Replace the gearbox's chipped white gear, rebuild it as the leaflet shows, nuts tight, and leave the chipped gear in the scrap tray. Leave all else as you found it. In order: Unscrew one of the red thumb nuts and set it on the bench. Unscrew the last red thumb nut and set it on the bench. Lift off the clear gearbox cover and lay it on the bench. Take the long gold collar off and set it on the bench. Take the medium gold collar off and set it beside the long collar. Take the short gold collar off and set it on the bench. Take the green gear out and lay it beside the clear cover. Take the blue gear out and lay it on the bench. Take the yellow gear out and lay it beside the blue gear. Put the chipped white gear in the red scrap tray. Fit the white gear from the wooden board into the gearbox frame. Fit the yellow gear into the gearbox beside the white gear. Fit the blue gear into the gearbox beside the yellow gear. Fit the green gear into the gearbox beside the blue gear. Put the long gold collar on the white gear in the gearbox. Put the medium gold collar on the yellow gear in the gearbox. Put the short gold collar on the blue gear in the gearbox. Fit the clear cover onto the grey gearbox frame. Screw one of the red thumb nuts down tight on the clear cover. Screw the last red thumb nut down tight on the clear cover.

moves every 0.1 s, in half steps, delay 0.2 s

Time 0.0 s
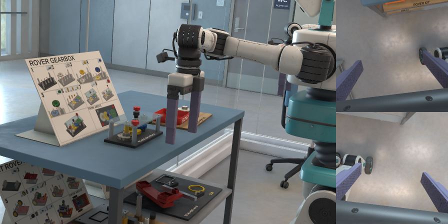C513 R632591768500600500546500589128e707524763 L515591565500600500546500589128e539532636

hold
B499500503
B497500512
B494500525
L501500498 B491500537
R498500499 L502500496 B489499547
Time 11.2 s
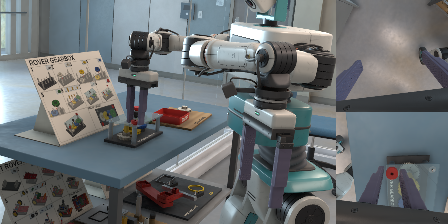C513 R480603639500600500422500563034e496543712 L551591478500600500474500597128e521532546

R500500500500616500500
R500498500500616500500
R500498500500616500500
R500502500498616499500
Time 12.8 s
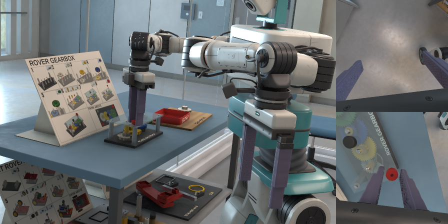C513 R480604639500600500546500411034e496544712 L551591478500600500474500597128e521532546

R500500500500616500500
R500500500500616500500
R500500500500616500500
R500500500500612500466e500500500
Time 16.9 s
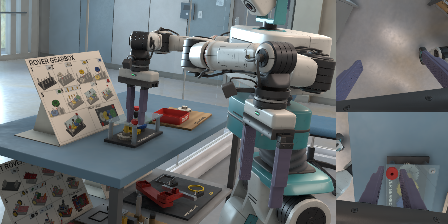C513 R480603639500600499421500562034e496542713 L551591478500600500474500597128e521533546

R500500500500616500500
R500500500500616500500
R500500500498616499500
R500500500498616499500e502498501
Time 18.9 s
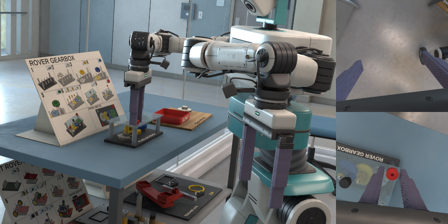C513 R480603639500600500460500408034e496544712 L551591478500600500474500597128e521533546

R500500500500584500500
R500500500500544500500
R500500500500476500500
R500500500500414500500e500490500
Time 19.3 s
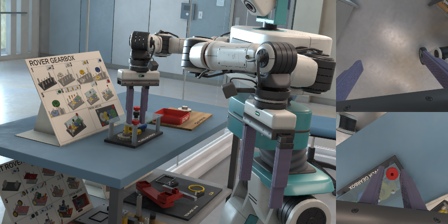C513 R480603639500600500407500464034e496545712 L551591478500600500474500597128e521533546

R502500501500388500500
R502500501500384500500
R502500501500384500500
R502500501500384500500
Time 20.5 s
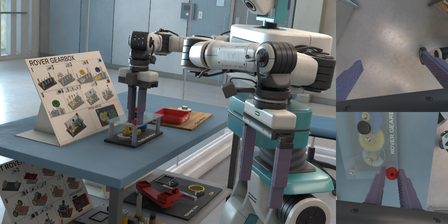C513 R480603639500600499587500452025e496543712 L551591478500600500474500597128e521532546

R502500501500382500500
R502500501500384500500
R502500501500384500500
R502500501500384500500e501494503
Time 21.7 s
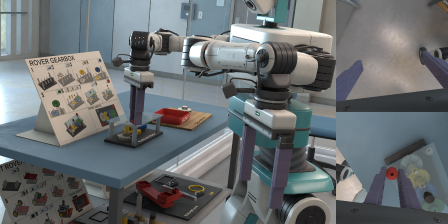C513 R480603639500600500443500582025e496543712 L551591478500600500474500597128e521532546

R500500500500524500500e500494500
R500500500500586500500
R500500500500612500500
R500500500500618500500
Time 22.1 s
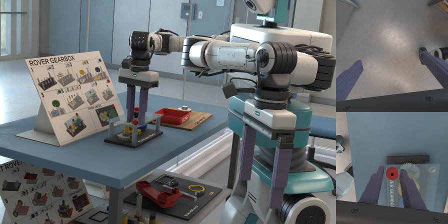C513 R480603639500600500422500562035e496543712 L551591478500600500474500597128e521532546

R500498500500618500500
R500500500500616500500e499494502
R500500500500616500500
R500498500500616500500
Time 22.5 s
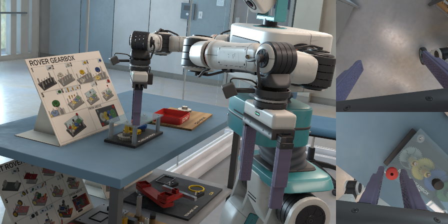C513 R480603639500600500498500600035e496543712 L551591478500600500474500597128e521532546

R500498500498616499500
R500502500498616499500
R500502500500616500500
R500500500500616500500
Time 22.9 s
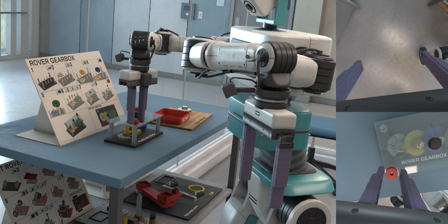C513 R480603639500600500577500564035e496543712 L551591478500600500474500597128e521533546

R500500500500616500500
R500500500500616500500
R500500500500616500500e500494500
R500500500500616500500
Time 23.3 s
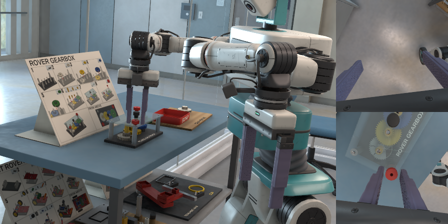C513 R480603639500600500598500481035e496544712 L551591478500600500474500597128e521533546

R500500500500618500500
R500500500500618500500
R500500500500616500500
R500500500500616500500
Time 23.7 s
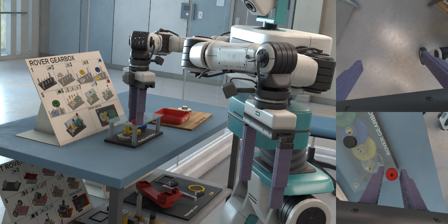C513 R480603639500600500546500411035e496543712 L551591478500600500474500597128e521533546

R500500500500616500500
R500500500500616500500
R500500500500616500500
R500500500500610500466e500494500
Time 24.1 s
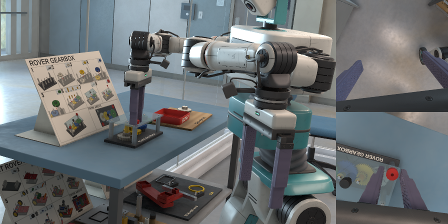C513 R480603639500600500460500408035e496544712 L551591478500600500474500597128e521533546

R500500500500584500500
R500500500500554500500
R502502501501526498500
hold
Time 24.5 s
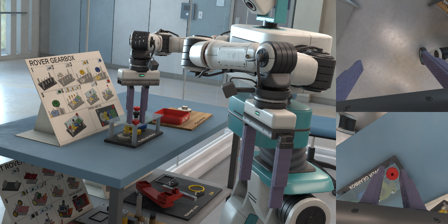C513 R480603639499600500407499464025e496544712 L551591478500600500474500597128e521532546

hold
hold
hold
R502500501500450500500
R502500501500400500500
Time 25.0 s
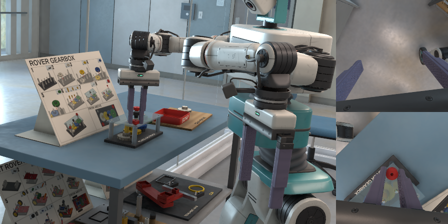C513 R480603639500600500403499475025e496544712 L551591478500600500474500597128e521532546

R502500501501384498500
R502500501500382500500
R502500501500382500500
R502500501502382501500
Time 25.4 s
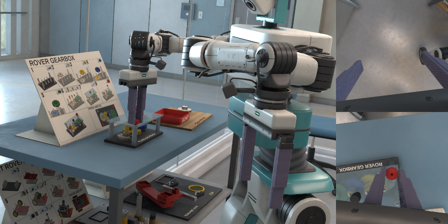C513 R480603639500600499442499418025e496544712 L551591478500600500474500597128e521532546

R502500501502382501500e498492499
R502500501500382500500
R502500501500382500500
R502500501502382501500
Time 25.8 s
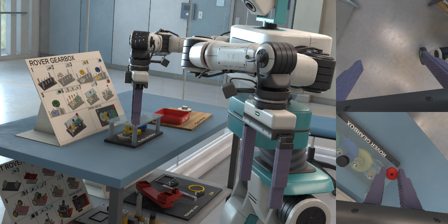C513 R480603639500600499528500404025e496543712 L551591478500600500474500597128e521532546

R502500501502382501500
R502500501502382501500
R502500501502384501500e500496500
R502500501502384501500
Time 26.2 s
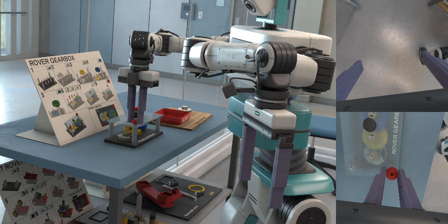C513 R480603639500600499592500462025e496544712 L551591478500600500474500597128e521533546

R502500501502382501500
R502500501502382501500
R502500501502382501500
R502500501500382500500e500496500
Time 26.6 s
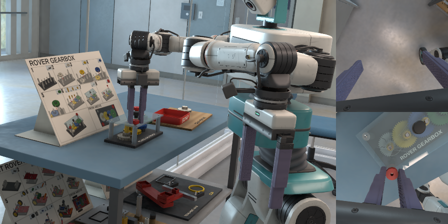C513 R480603639500600500588500547025e496543712 L551591478500600500474500597128e521532546

R502500501500382500500
R502500501500382500500
R502500501500382500500
R502500501500382500500
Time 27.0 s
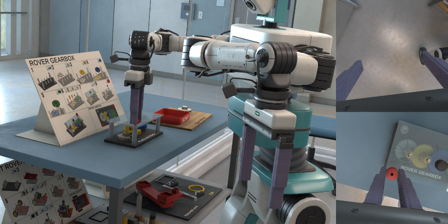C513 R480603639500600500518500598025e496543712 L551591478500600500474500597128e521532546

R502500501500382500500e500496500
R502500501500388500510
R502500501500416500500
R502500501500454500500
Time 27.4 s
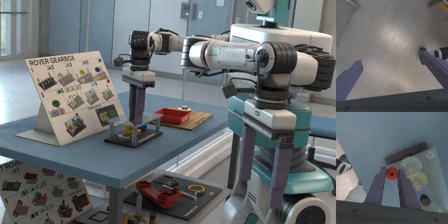C513 R480603639500600500435500576025e496543712 L551591478500600500474500597128e521532546

R502502501500522500500
R500500500500586500500
R498500499500612500500e500498500
R498500499500616500500
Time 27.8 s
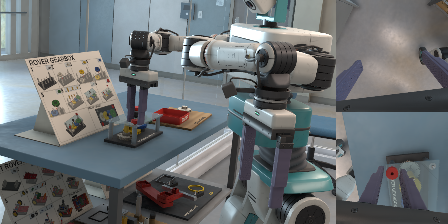C513 R480603639500600500428500570035e496543712 L551591478500600500474500597128e521532546

R500500500500616500500
R500500500500616500500
R500500500499618502500e500496500
R500500500499618502500
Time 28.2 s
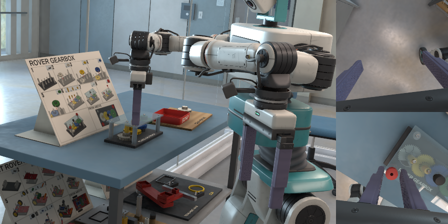C513 R480603639500600500509500600035e496543712 L551591478500600500474500597128e521532546

R500498500498616499500
R500500500498616499500
R500502500500616500500
R500500500500616500500e500498500
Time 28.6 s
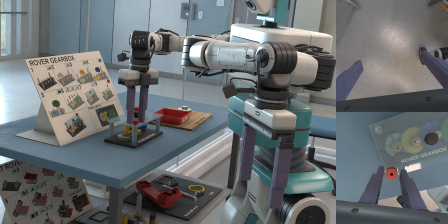C513 R480603639500600500583500555035e496543712 L551591478500600500474500597128e521532546

R500498500500616500500
R500500500500616500500
R500500500500616500500
R500500500500616500500e499496502
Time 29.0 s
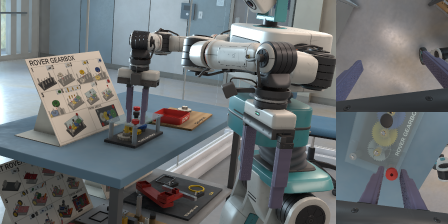C513 R480603639500600500595500470035e496543712 L551591478500600500474500597128e521532546

R500500500500616500500
R500498500500616500500
R500498500499616502500
R500502500500616500500
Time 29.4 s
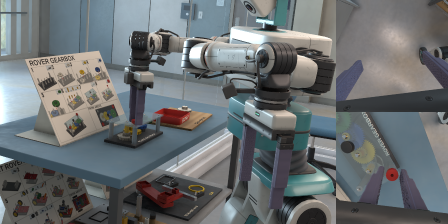C513 R480603639500600500537500407035e496543712 L551591478500600500474500597128e521533546

R500500500500618500500
R500500500500618500500
R500500500500616500500
R500500500500610500466
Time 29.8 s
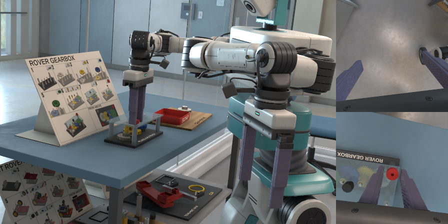C513 R480603639500600500450500413035e496544712 L551591478500600500474500597128e521533546

R500500500500584500500
R500500500500544500500
R500500500500478500500e501492503
R503502499500418500500
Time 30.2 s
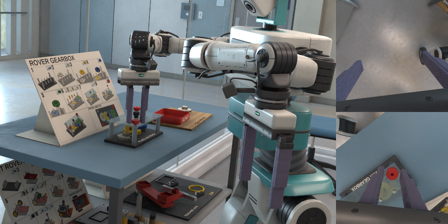C513 R480603639500600500406500467034e496544712 L551591478500600500474500597128e521533546

R502500501500392500500
R502500501501388498500
R502500501500388500500
R502500501500388500500
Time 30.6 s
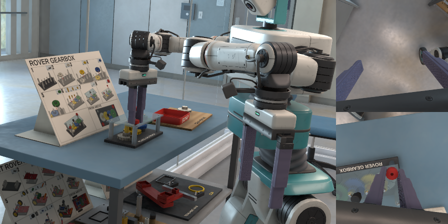C513 R480603639500600500441499420024e496544712 L551591478500600500474500597128e521532546

R502500501500386500500
R502500501500386500500e500492500
R502500501502388501500
R502500501502388501500
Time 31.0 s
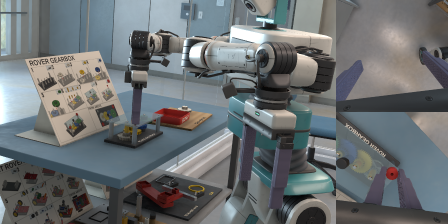C513 R480603639500600499523499403024e496544712 L551591478500600500474500597128e521532546

R502500501503388499500
R502500501501388498500
R502500501500388500500
R502500501500388500500
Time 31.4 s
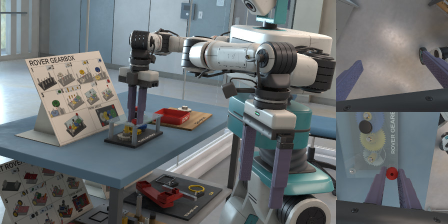C513 R480603639500600500589500454024e496543712 L551591478500600500474500597128e521532546

R502500501500388500500e500492500
R502500501500388500500
R502500501502388501500
R502500501502388501500
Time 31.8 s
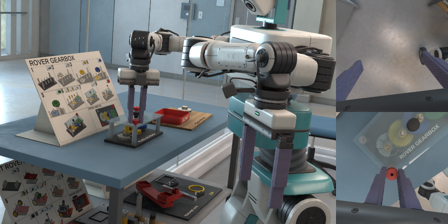C513 R480603639500600499593500537023e496543712 L551591478500600500474500597128e521532546

R502500501500388500500
R502500501500388500500
R502500501500388500500
R502500501500388500500
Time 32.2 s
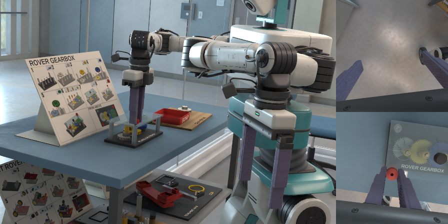C513 R480603639500600500533501594023e496543712 L551591478500600500474500597128e521532546

R500500500500386500500e500494500
R500500500502388501500
R502498501502396501500
R502496501500410500500
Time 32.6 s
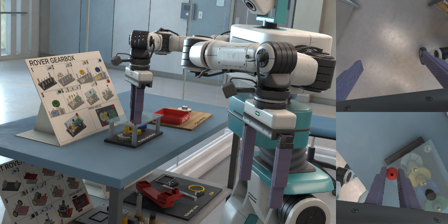C513 R480603639500600499449501586023e496543712 L551591478500600500474500597128e521532546

R502496501500448500500
R500498500500484500500
hold
R500500500500500500500
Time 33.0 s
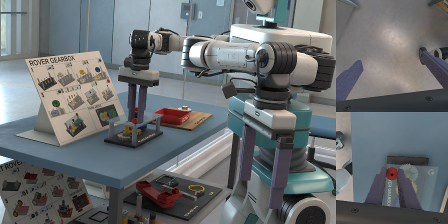C513 R480602639500600500413500549023e496542712 L551591478500600500474500597128e521532546

hold
R500498500
R500494500
R500484500500504500500
R498462495500524500500
R495448488500548500500
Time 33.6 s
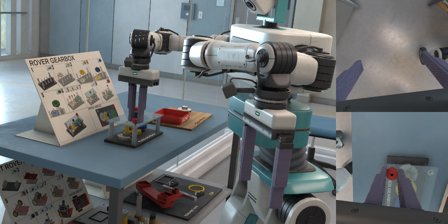C513 R480602639500600500413500549023e496542712 L551591478500600500474500597128e521532546

R492464480500576500500
R491488475501600498500e489486474 Le500502500
R490498472501610498500
R489498474500610500500
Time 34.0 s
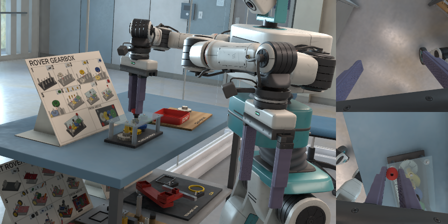C513 R479593636499600500435500576023e494539709 L551591478500600500474500597128e521532546

R489500474499610502500
R490500472497610501500
R490500472497610501500
R489500474500612500500
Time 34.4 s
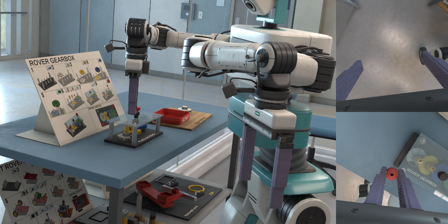C513 R477593630500600500514500599023e492537703 L551591478500600500474500597128e521532546

R490502472500612500500
R490508472499610502500e493494474
R489532474499606502500e494504477
R490558477497596501500
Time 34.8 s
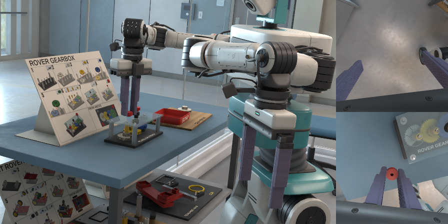C513 R475593624500600500584500555023e490537697 L551591478500600500474500597128e521532546

R494584486498566499500
R497596492498532499500
R499588497499512502500
R500570500
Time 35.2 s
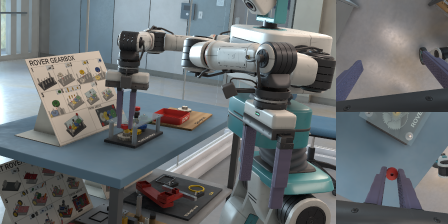C513 R473605619500600500599500489023e489541693 L551591478500600500474500597128e521532546

R500548500
R500532500500500500511
R500514500
hold
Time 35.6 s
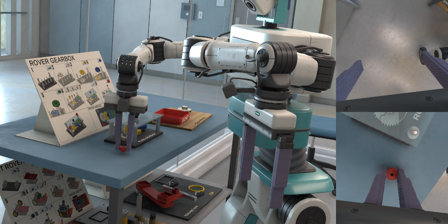C513 R473621619500600500599500484023e490549692 L551591478500600500474500597128e521532546

hold
hold
R500500500
hold
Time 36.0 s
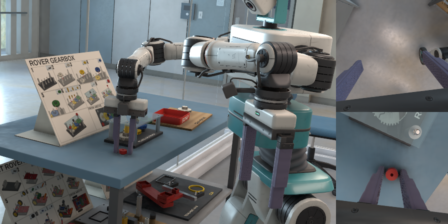C513 R473623619500600500599500484034e490550692 L551591478500600500474500597128e521532546

hold
R500480500
R500458500
R499428506500508500500
R501406516500518500500
R504404536500542500500
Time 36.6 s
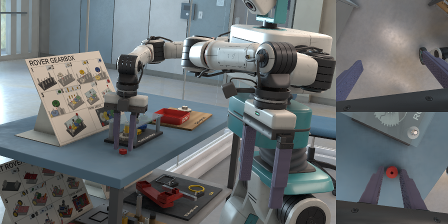C513 R473619619499600500599500484034e490548693 L551591478500600500474500597128e521532546

R507416556501568498500
R506440575501590498500
R507466587501604498500e528482576
R508486592501610498500e536488582 Le501496498
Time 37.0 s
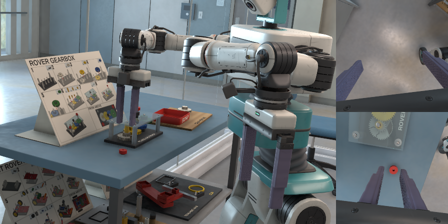C513 R473598627499600500589500454034e491539700 L551591478500600500474500597128e521532546

R510496593501612498500e544494584
R508500592501612498500
R508500592501612498500
R508500592501612498500
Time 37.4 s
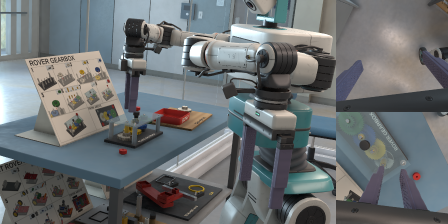C513 R475594647499600499526500403034e499536718 L551591478500600500474500597128e521532546

R508500592500612500500
R508500592500612500500
R507502591501610498500
R507502587501606498500
